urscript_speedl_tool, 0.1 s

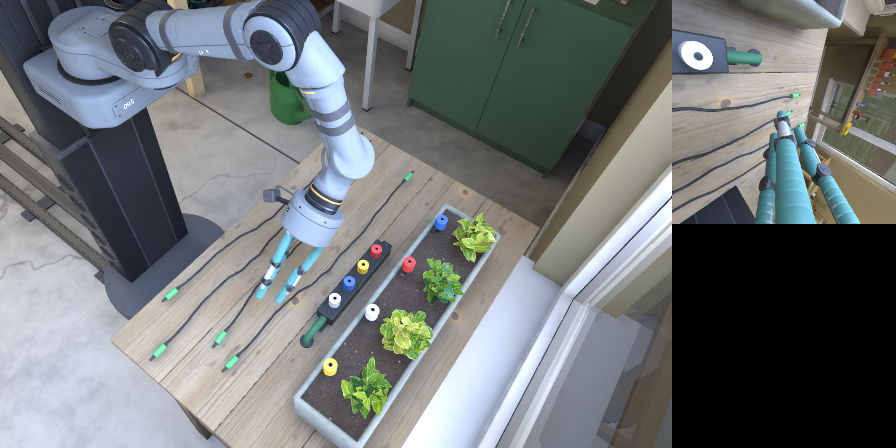R -79 873 451, -45 76 -47, 28 -39 -88, 32. Base. Camera 973, 4 82 57, 100 -5 0

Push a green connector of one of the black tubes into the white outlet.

speedl(in_tool([-0.014, 0.065, 0.234, -0.47, -0.28, -0.52]), a=5)
rq_move(192)
set_base([0.000, 0.000, 0.00])
